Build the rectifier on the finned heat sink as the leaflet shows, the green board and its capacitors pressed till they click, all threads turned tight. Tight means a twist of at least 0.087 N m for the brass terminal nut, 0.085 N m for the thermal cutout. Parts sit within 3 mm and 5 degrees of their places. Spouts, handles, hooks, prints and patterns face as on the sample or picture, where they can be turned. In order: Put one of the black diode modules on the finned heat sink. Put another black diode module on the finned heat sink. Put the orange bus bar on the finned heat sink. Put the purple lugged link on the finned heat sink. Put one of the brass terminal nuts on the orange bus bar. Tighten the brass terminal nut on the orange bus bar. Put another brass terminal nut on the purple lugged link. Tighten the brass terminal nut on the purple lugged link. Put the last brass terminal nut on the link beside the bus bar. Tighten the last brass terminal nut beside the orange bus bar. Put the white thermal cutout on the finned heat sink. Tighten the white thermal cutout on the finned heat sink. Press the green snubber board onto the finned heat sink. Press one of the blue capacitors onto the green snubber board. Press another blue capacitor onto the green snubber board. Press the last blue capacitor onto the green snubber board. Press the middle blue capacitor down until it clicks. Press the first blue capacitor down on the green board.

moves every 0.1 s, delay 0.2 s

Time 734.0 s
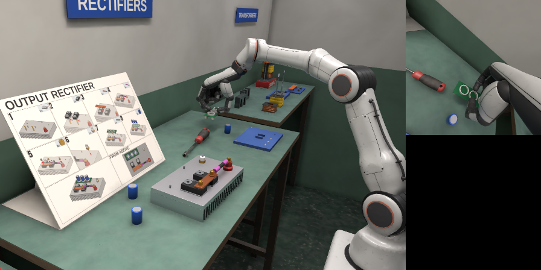C520 R516598578500600500408500538011t524544655i525589656m509563593r485560582l469559575e607543487

R486489449
R486490449499501500500
R486491448499501500500t501513495m500500499r500500498l500500499
R486493449499502500500
R487493449
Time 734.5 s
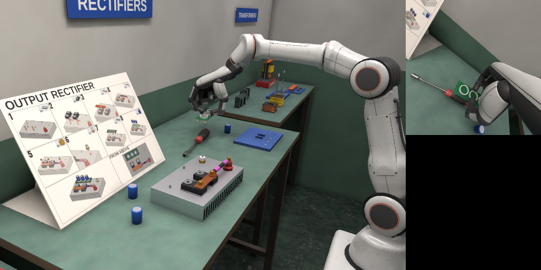C520 R509593550500600500409500541011t524544655i525589656m509564590r486561581l469559573e613534469

R487493449500501500500
R487493448500502500500
R487494448
R488495448499501500500
R489496449499501500500
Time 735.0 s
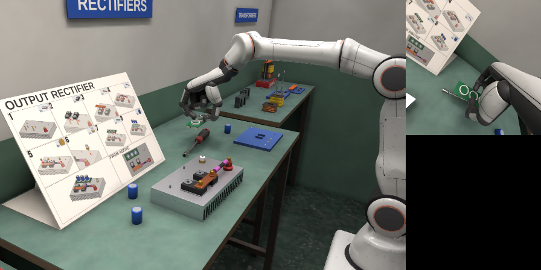C520 R502590522500600501410500545011t524544655i525589657m509564589r486561579l469559572e620531457

R488496447499502500500
R488496447
R489497447499501500500
R490498448499501501500
R490498447499501501500
